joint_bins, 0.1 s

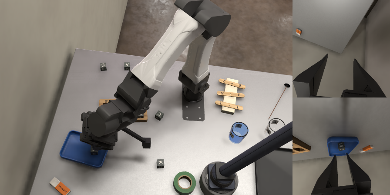R joints 46 1 125 21 115 33, 345 -81 52, 64 5 -76, -9 100 -1, 30. L joints -17 -23 126 46 72 -9, 319 329 129, 57 -15 -81, 1 98 -18, 75. Camera 217 345 973, 0 -54 -84, -100 -4 3

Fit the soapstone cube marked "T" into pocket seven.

122 122 126 146 118 128 102 128 128 128 128 128 128 255
